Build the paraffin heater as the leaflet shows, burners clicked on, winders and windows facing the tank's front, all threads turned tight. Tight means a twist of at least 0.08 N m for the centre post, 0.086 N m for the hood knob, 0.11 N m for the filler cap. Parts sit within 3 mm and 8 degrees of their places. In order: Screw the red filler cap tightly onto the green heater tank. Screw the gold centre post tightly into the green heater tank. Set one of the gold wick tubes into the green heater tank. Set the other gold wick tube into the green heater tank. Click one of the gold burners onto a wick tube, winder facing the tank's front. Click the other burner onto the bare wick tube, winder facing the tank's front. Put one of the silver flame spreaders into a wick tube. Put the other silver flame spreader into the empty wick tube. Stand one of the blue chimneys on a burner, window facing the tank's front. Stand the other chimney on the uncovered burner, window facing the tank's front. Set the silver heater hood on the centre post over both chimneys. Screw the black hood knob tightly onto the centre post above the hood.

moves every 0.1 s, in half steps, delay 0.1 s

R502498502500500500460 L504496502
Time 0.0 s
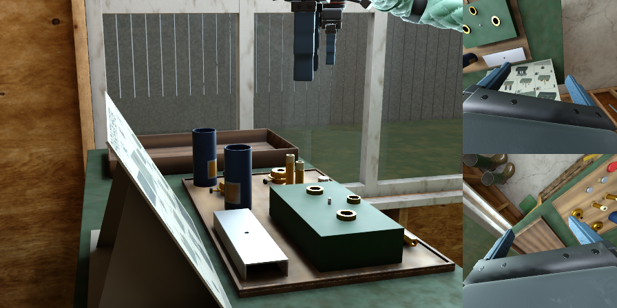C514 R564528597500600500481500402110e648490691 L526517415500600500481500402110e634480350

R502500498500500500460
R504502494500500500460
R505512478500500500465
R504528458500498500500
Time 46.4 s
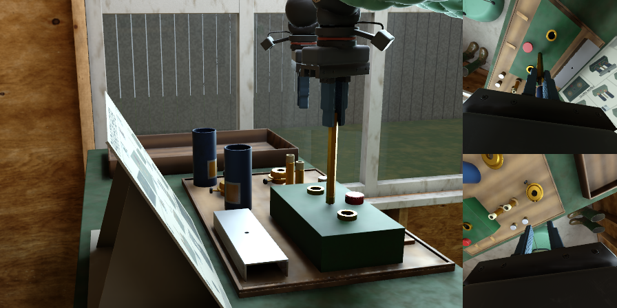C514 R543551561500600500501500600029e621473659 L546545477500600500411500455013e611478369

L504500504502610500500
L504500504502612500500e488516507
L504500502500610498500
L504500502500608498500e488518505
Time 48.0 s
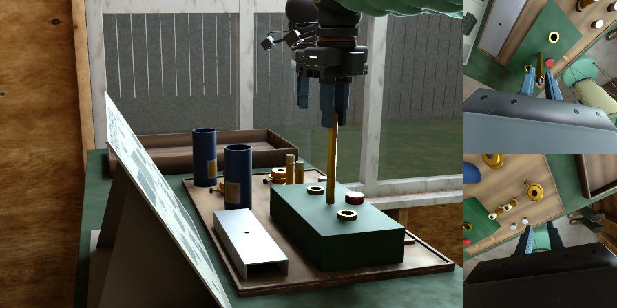C514 R543551561500600500501500600029e621473659 L546546477500600500577500564024e609487367

L502496502500492500500
L502494500500452500500e492494510
L502496500500412500500
L504496502500394500500e491490512
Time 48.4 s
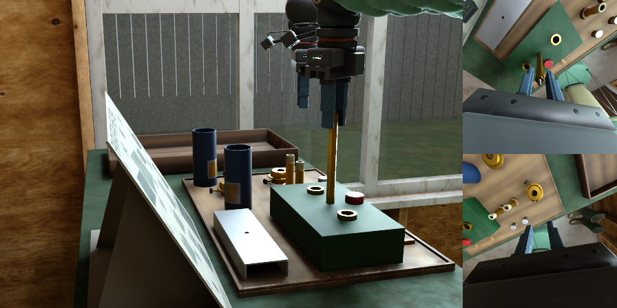C514 R543551561500600500501500600029e621473659 L546545477500600500559500581024e609487367

L504498502498392500500
L502494502498392500500e492492510
L502496502500392500500
L504496502500394500500e492494510
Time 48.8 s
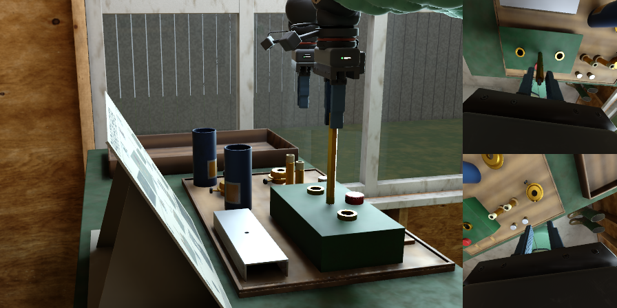C514 R543551561500600500501500600029e621473659 L546545477500600499480501598024e609484368

L504496500500392500500
L502496502500392500500e494490510
L502498502500392500500
L502496502500390500500e491492512
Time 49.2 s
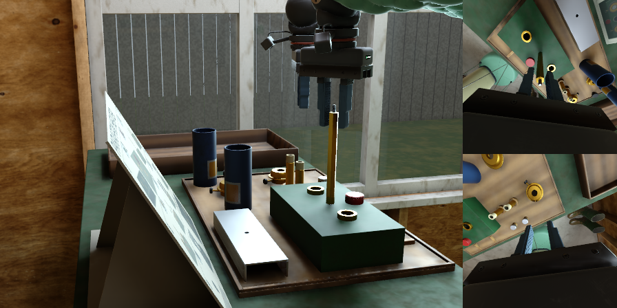C514 R543551561500600500501500600029e621473659 L546546477501600500420501561024e610482368

L504496502500390500500
L504496502498390500500e491490512
L502496502498390500500
L502496502500390500500e494488510
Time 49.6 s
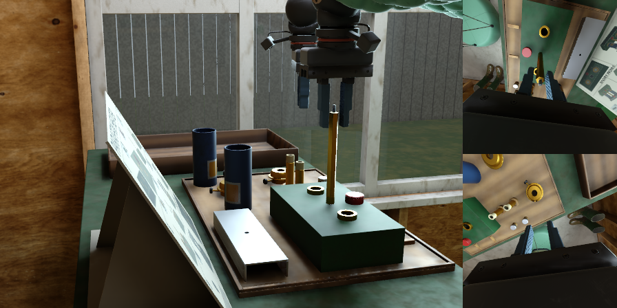C514 R543551561500600500501500600029e621473659 L546545477501600500404501471024e610480368

L504496502500392500500
L504494502500392500500e494488510
L502498500500390500500
L502496500500390500500e494490510
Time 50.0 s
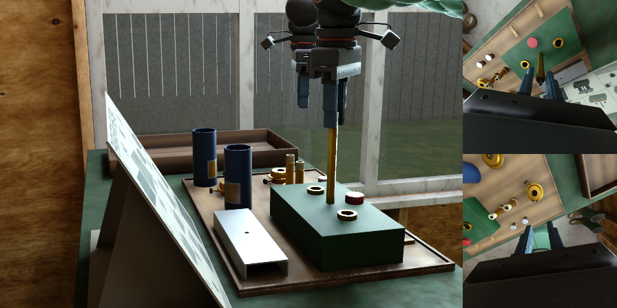C514 R543551561500600500501500600029e621473659 L546545477500600501457501410024e611477369

L502496502500392500500
L502496502500392500500e491486514
L502496502500390500500
L502496502500392500500e491486516
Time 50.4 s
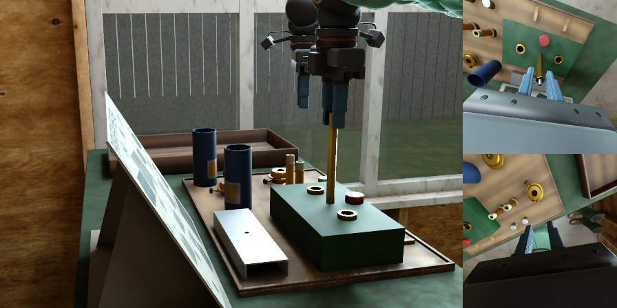C514 R543551561500600500501500600029e621473659 L546545477500600501537501407024e612474369

L504498500500392500500
L504496500500410500500
L502496502500434500500e491490512
L502496502498464500500
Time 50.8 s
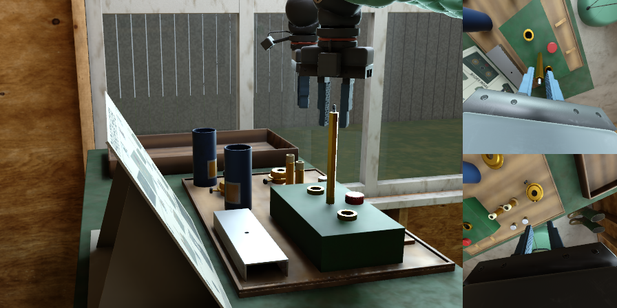C514 R543551561500600500501500600029e621473659 L546545477500600501590500456024e612472370

hold
hold
L502496502500500502482
hold
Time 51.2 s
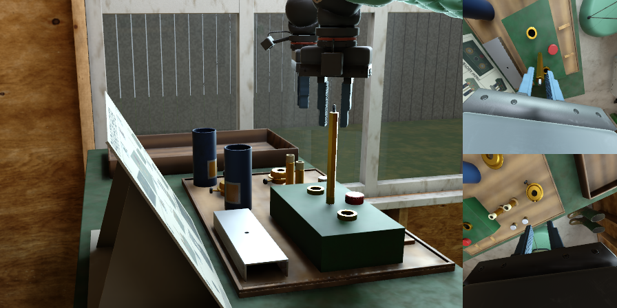C514 R543551561500600500501500600029e621473659 L546545477500600500594500466024e612470371

hold
hold
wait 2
L504498502500548500500
L504498502500594500500e488520503
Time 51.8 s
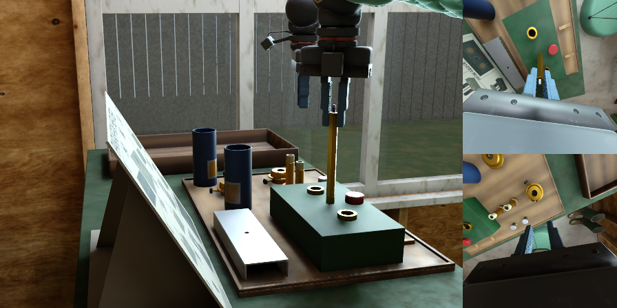C514 R543551561500600500501500600029e621473659 L546545477499600500594501466013e612470371

L502498502500606500500
L502498502500608500500e486520505
L502498502500610500500
L502498502500610500500e488516505
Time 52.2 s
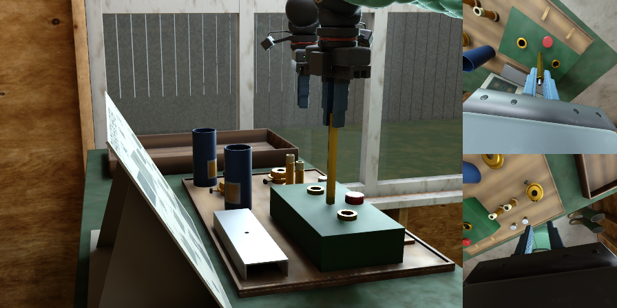C514 R543551561500600500501500600029e621473659 L546545477499600500554500416013e612474369

L502498502500610500500
L502498502500610500500e488516505
L502498502500610498500
L504498502500608500500e488516507
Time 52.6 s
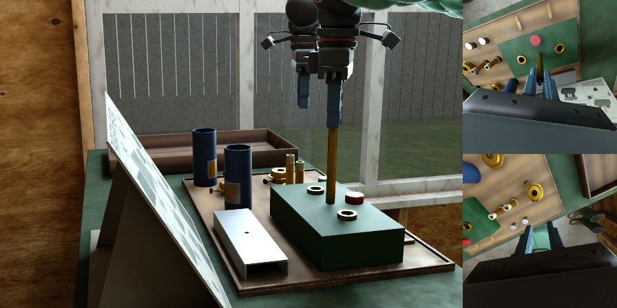C514 R543551561500600500501500600029e621473659 L546545477500600500463500407013e611477369

L504498502500610500500
L504498504500610498500e486514509
L504498502500610498500
L504498504500608500500e486514509
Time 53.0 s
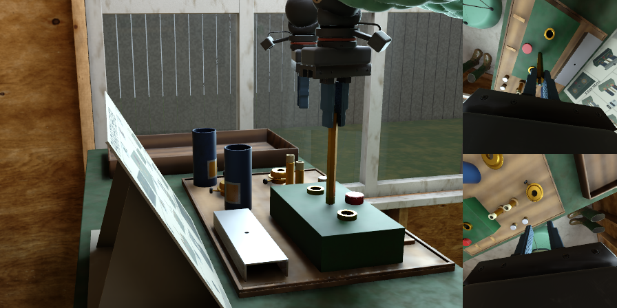C514 R543551561500600500501500600029e621473659 L546545477500600500406500465013e611480368

L504498502500608500500
L504498502500608500500e488510509
L504498502500608500500
L504498502500610500500e485514511
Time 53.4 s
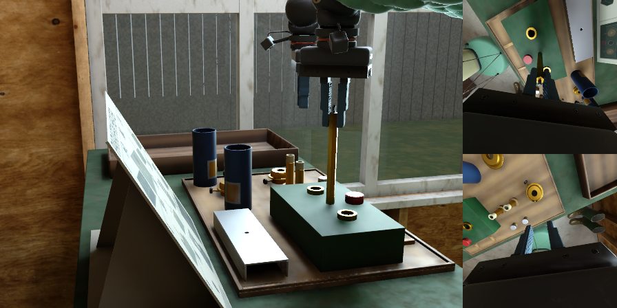C514 R543551561500600500501500600029e621473659 L546545477500600500411500546013e610482368

L504498502500610500500
L504498502500610500500e488512509
L504498502500608500500
L504498502500610500500e490512506
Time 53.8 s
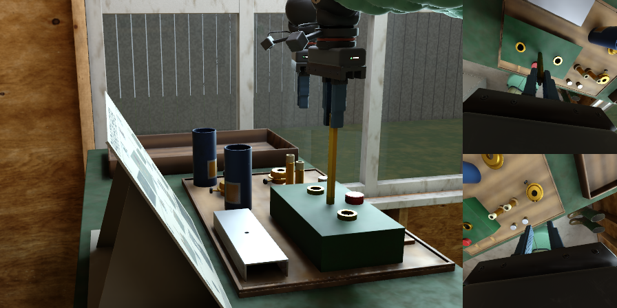C514 R543551561500600500501500600029e621473659 L546545477500600500474500597013e610484368

L504498502500608500500
L504498502500604500500e488512509
L504498500500590500500
L504498500500568500511
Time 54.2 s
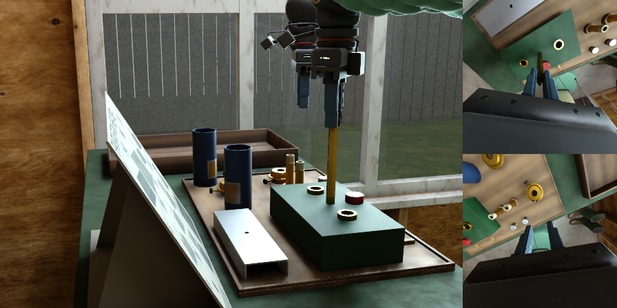C514 R543551561500600500501500600029e621473659 L546545477500600500553500585013e609486368

L504498500500538500500
hold
hold
L502496502500492500500
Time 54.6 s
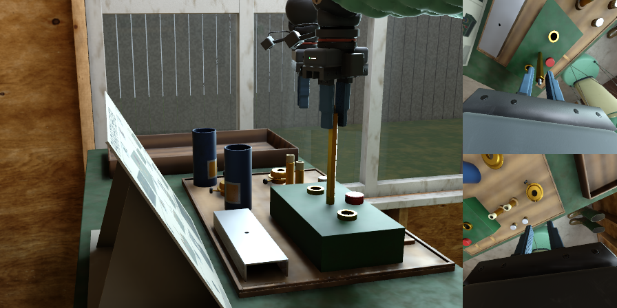C514 R543551561500600500501500600029e621473659 L546546477500600500578500563024e609488367

R502498502 L502496502500454500500e491490512
L502496502500412500500
L502496502500394502500
L504498502498390500500e492496508
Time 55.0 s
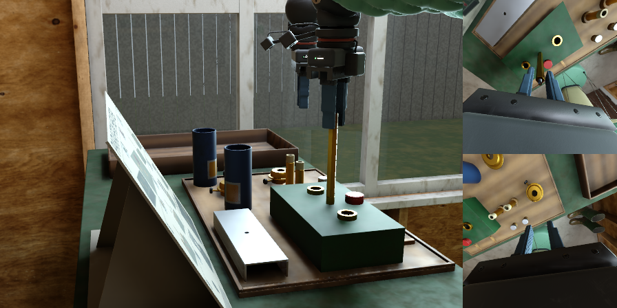C514 R543551561500600500501500600029e621473659 L546546477500600500552500585024e609486368

L504496502500390500500
L502494502500390500500e491488512
L502498500500388500500
L504496502500392500500e491492512
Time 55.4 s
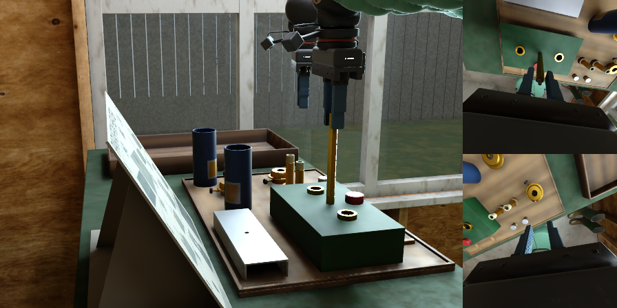C514 R543551561500600500501500600029e621473659 L546546477501600500471500596024e610484368

L504496502500392500500
L502496502498392500500e491490512
L502498502500390500500
L502496502500390500500e494488510
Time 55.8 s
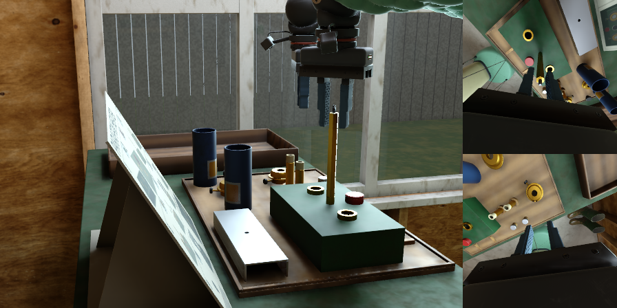C514 R543551561500600500501500600029e621473659 L546546477501600500410501544024e610482368

L504496502500392500500
L504494502500390500500
L502498502500390500500e491492512
L502496502500390500500
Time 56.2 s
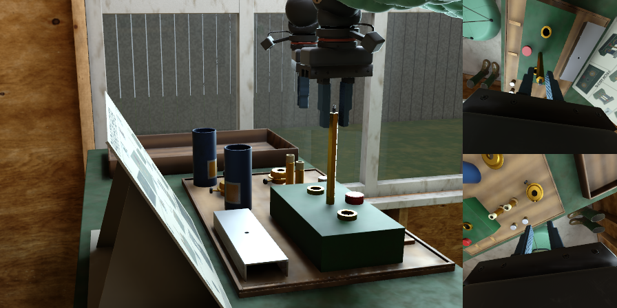C514 R543551561500600500501500600029e621473659 L546545477500600501407500463024e611480368

L502494502500392500500e494488510
L504496500500392500500
L504496502500390500500e491488514
L502496502500392500500
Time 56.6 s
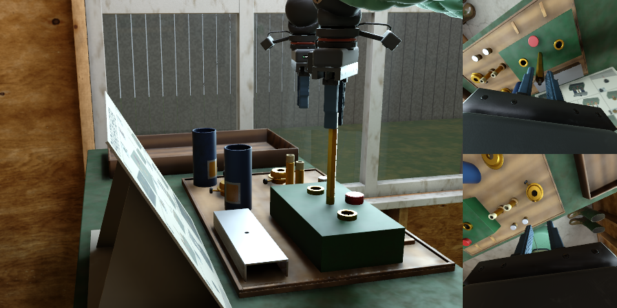C514 R543551561500600500501500600029e621473659 L546545477500600501466500406024e611477368

L502496502500390500500e491486514
L502498500500390500500
L502496500500390500500e491486514
L502496500500396500500
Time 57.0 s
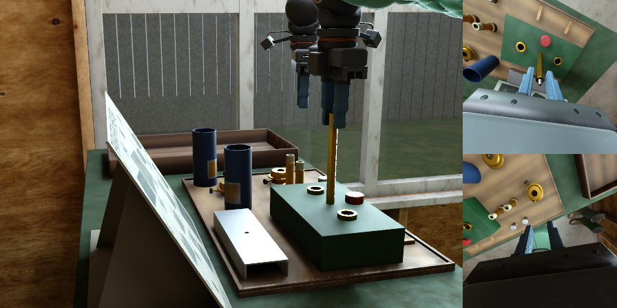C514 R543551561500600500501500600029e621473659 L546545477499600500547501412024e612474369

L502496502500410500500e491488514
L504498502500434500500
L504494502500464500500
hold
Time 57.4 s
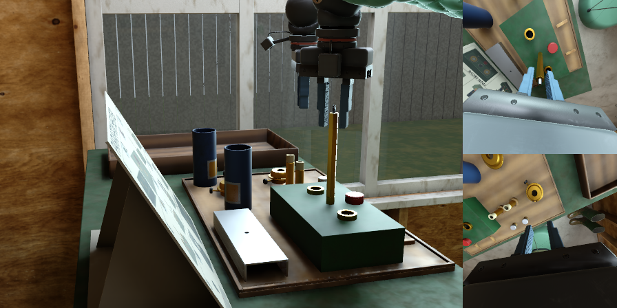C514 R543551561500600500501500600029e621473659 L546546477500600500589500455024e612471370

hold
L502498502500500500482
hold
hold
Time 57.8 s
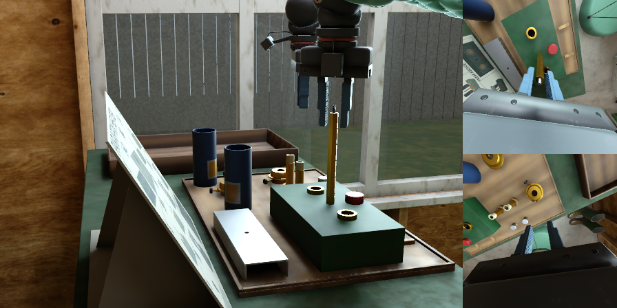C514 R543551561500600500501500600029e621473659 L546545477500600500594500465024e612471370

hold
hold
hold
L504498502500546502500
L504498502500592502500e490514504
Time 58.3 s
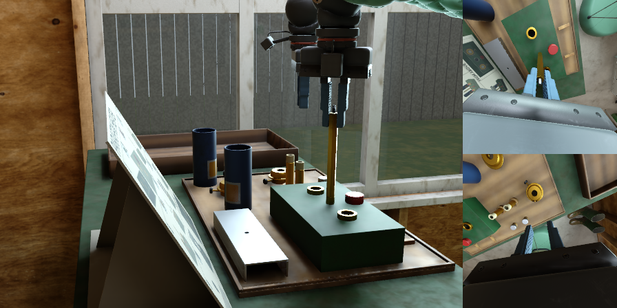C514 R543551561500600500501500600029e621473659 L546545477500600500592500460013e612471370

L502498502500608500500
L502498502500610500500e488518503
L504498502500610502500
L504498502500612502500e488518505
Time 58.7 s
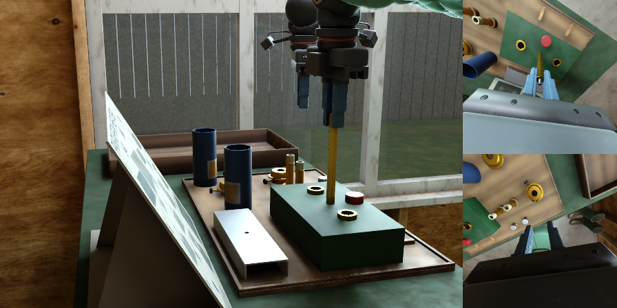C514 R543551561500600500501500600029e621473659 L546545477500600500534500406013e612474369

L502498502500610500500
L504498502500610500500e488516505
L504498502502610500500
L504498502502608500500e488516507
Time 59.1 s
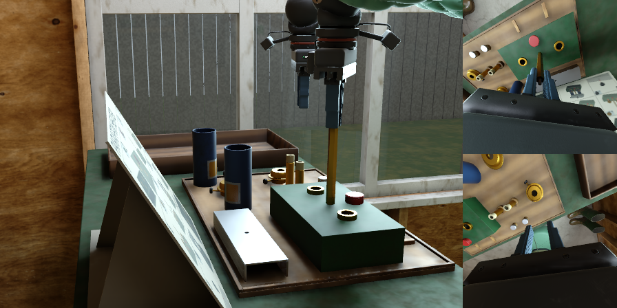C514 R543551561500600500501500600029e621473659 L546546477500600500453500412013e611477369

L504498502502608500500
L504498502500610500500e488514507
L504498502500610500500
L504498502500608498500e488516505
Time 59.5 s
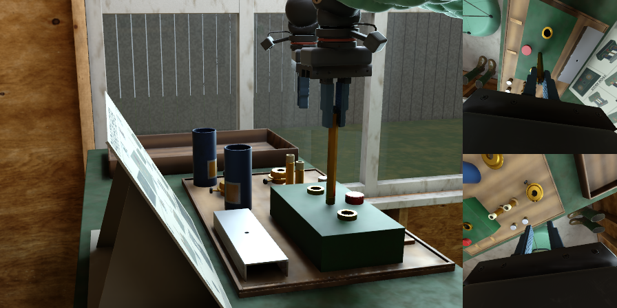C514 R543551561500600500501500600029e621473659 L546546477500600500403500476013e611480368

L504498502500608498500
L504498502500606498500e488512507
L504498500500608498500
L504498502500612498500e485512511
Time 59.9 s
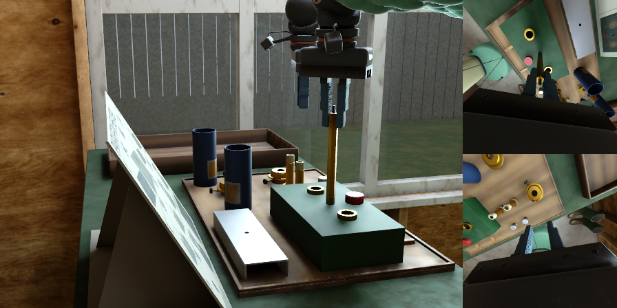C514 R543551561500600500501500600029e621473659 L546546477500600500416500555013e610482368

L504498502500608498500
L504498500500608498500e488512509
L504498500500606498500
L504498502500608500500e488512509
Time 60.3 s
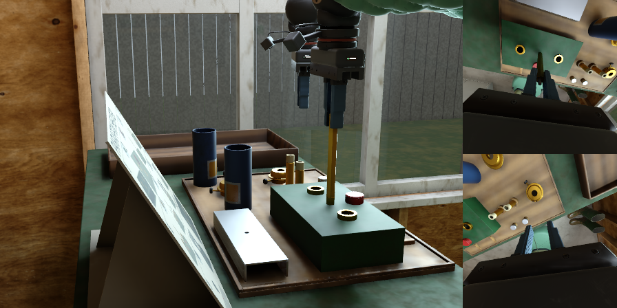C514 R543551561500600500501500600029e621473659 L546546477500600500485500599013e610485368

L504498502500608500500
L502498500500604500500e487510511
L502498500498590500500
L504498502498568500511
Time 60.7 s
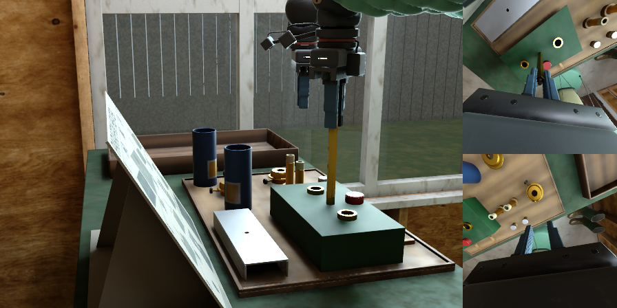C514 R543551561500600500501500600029e621473659 L546546477500600500560500580013e609486367

L502498502500538500500
hold
L502496500
L504496502498492500500
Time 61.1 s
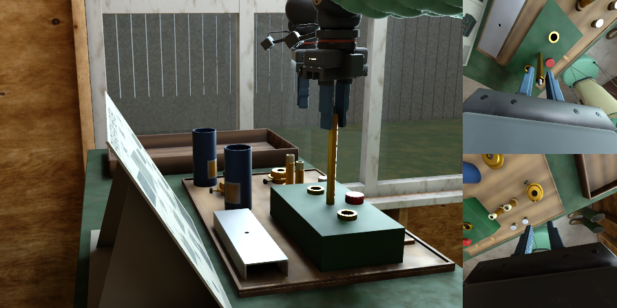C514 R543551561500600500501500600029e621473659 L546546477500600500577500564024e609488367

L504496502498454500500e489494512
L502496502500412500500
L502496500500394500500e494492508
L502498500500392500500
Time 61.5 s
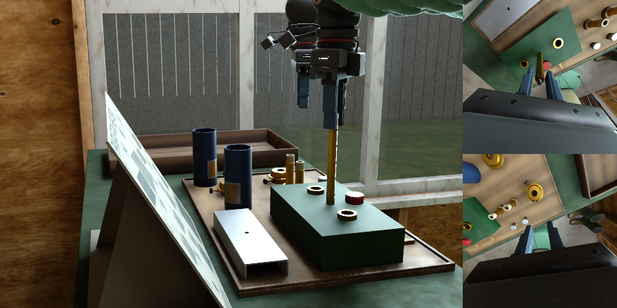C514 R543551561500600500501500600029e621473659 L546546477500600500542500591024e609487368

L502496502500392500500e491490512
L504496502500390500500
L504496502498388500500e489492514
L504496502498390500500
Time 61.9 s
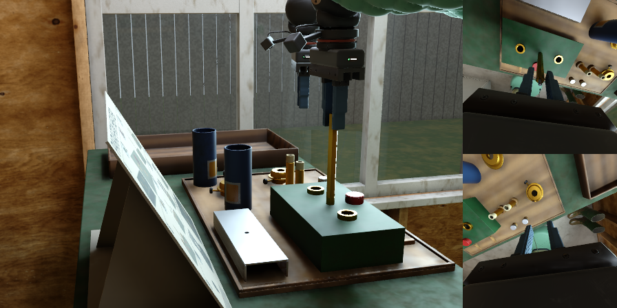C514 R543551561500600500501500600029e621473659 L546546477501600500462500592024e610484368

L502494502500390500500e491492512
L502496502500392500500
L502496502500390500500e494488510
L504498502500390500500
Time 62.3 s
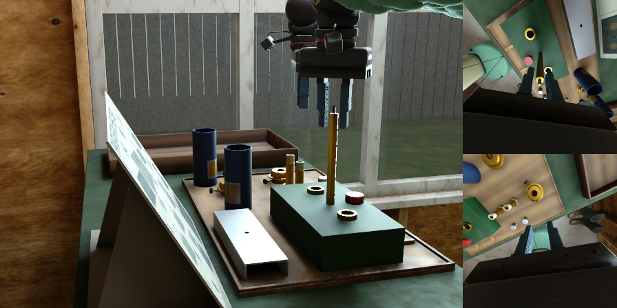C514 R543551561500600500501500600029e621473659 L546546477501600500406501534024e610482368

L504496502500390500500
L502496502500392500500e491492512
L502496502498390500500
L504496502498390500500e491488512
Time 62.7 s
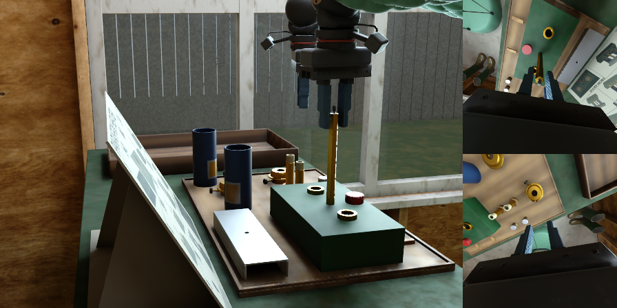C514 R543551561500600500501500600029e621473659 L546546477500600501412501453024e611480368

L504496502500390500500
L502496500500390500500e494490510
L502498500500390500500
L502496502500392502500e493486512
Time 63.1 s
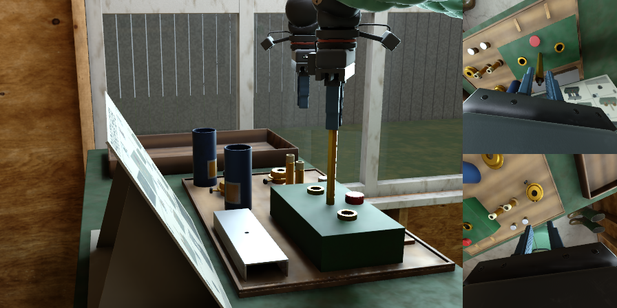C514 R543551561500600500501500600029e621473659 L546546477500600501476501403024e611477369

L502496502500392500500
L502496502500392500500e491486514
L502496500500392500500
L504494500500394500500e491488514
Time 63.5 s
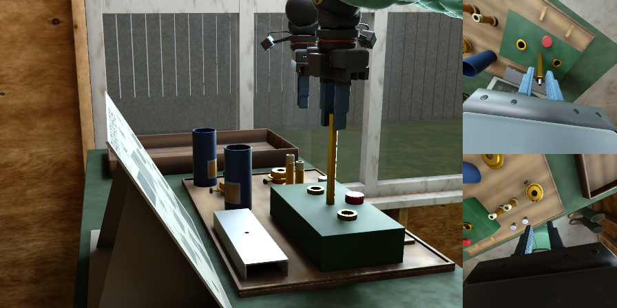C514 R543551561500600500501500600029e621473659 L546546477500600500556501417024e612474369

L504496502500410500500
L502496502500432500500
L502498502500462500500
Le489496514
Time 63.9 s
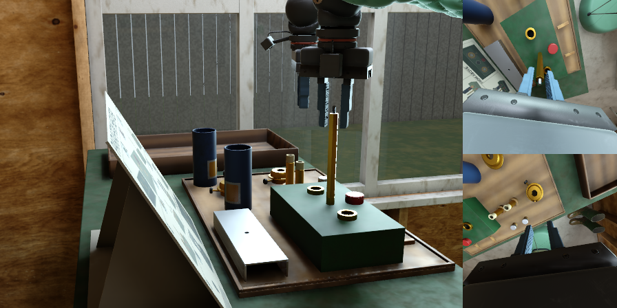C514 R543551561500600500501500600029e621473659 L546546477500600500593500463024e612472370

L504496502
L504494502500500500482
hold
hold
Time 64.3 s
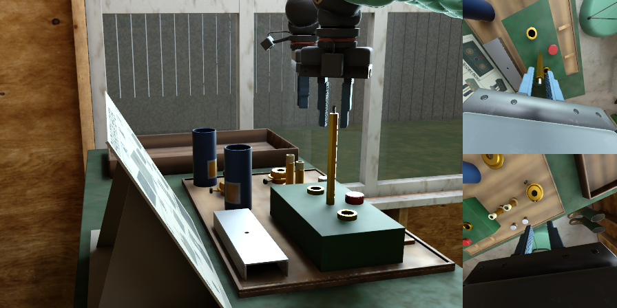C514 R543551561500600500501500600029e621473659 L546545477500600500594500466015e612471370

hold
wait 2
L502498500500542502500
L502500500500586502500e488516505
L502500502500598502500
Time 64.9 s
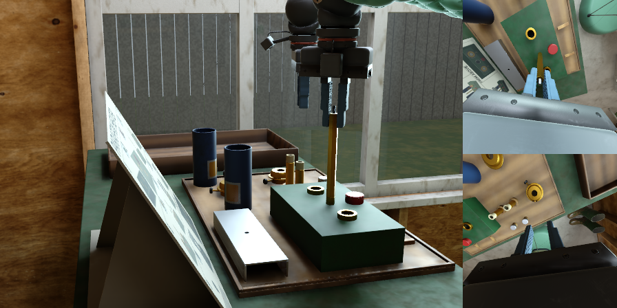C514 R543551561500600500501500600029e621473659 L546545477500600500589500454013e612472370

L502500502500598502500e488516505
L502500502500600500500
L502500502500602502500e488518505
L502500502500600502500
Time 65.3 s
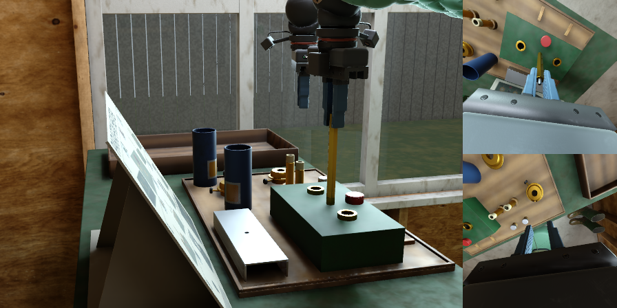C514 R543551561500600500501500600029e621473659 L546545477500600500533500406013e611474369

L502500502500600500500e488516505
L502500502502600500500
L502500502502598500500e488516505
L502500502502600500500
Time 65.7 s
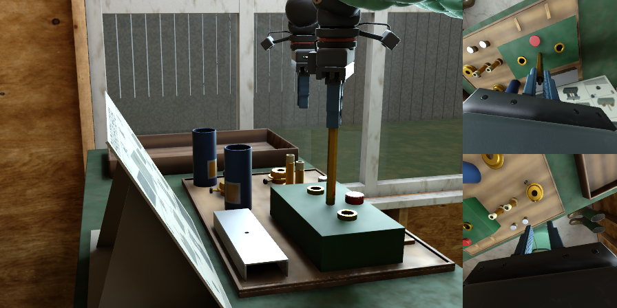C514 R543551561500600500501500600029e621473659 L546546477500600500460500408013e611477369

L504500502502600500500e490514506
L504500502502600500500
L504500502500600500500e488516507
L504500502500600500500
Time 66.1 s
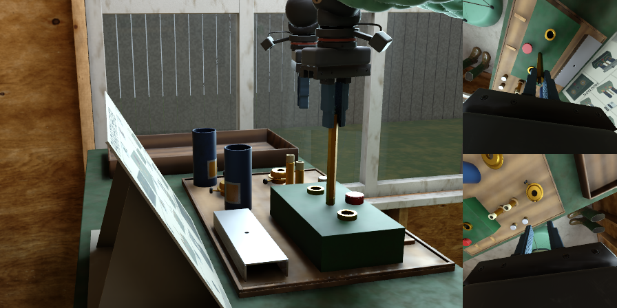C514 R543551561500600500501500600029e621473659 L546546477500600500408500461013e611480368

L504500502500600500500e488514507
L504500502500600498500
L504500502500596498500e488512507
L504500502500572498500
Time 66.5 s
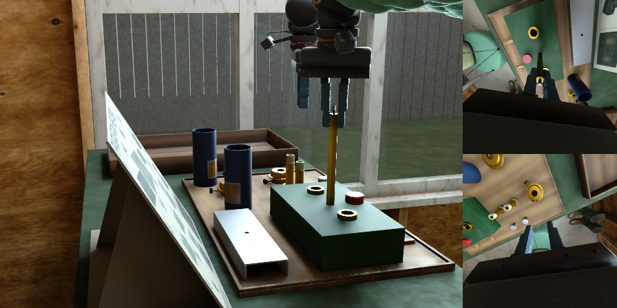C514 R543551561500600500501500600029e621473659 L546546477500600500407500535013e610482368

L504500502500550498500
L504500502500536498500
L504500502500536498500e490502510
L504500502500536498500
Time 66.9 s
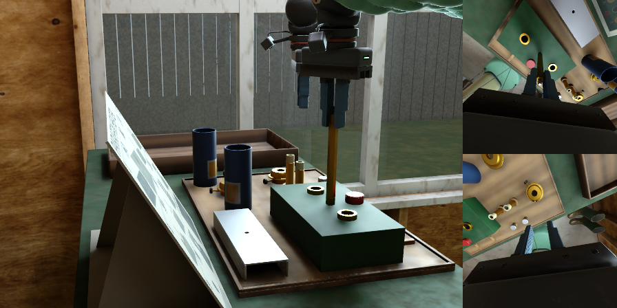C514 R543551561500600500501500600029e621473659 L546546477500600500429500571013e610484368

L504500502500534500500
L504500502500520498500
L504500502500508498500
hold
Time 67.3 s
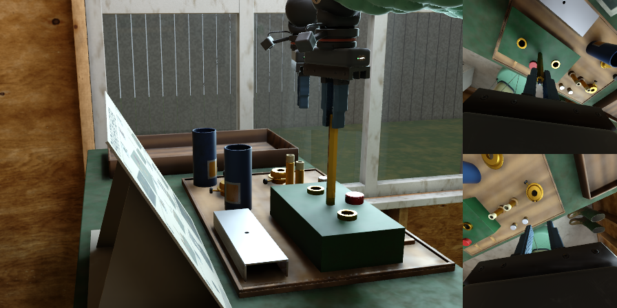C514 R543551561500600500501500600029e621473659 L546546477500600500446500584013e610484368

hold
L504500502500508498500
L504500502500514500500
L504500502500514500500
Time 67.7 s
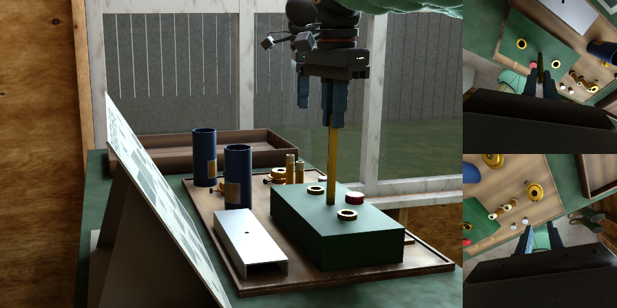C514 R543551561500600500501500600029e621473659 L546546477500600500449500586013e610484368

L504500502500510498500
L504500502500506498500
hold
hold
